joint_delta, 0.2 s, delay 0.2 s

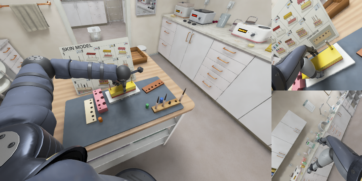R joints 62 103 -16 142 -137 101 -16, 375 -474 523, 98 -20 0, -20 -97 -11, 96, tips 15 -12 123, 21 106 124, 4 106 125, -13 107 122, -28 104 102. L joints 87 56 -101 112 47 -90 112, 532 320 68, 1 0 -100, -62 -78 -1, 67, tips 15 -5 125, 24 -88 126, 6 -88 126, -10 -40 63, -22 -39 59. Torso joints 696. Base. Head 25 47. Camera 123 33 558, 62 29 -73, 42 -91 0

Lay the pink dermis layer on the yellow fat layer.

R501501499500501499500500 L512504510506513487490490t501489500i499505500m500506499r500499501l501500500 E499500
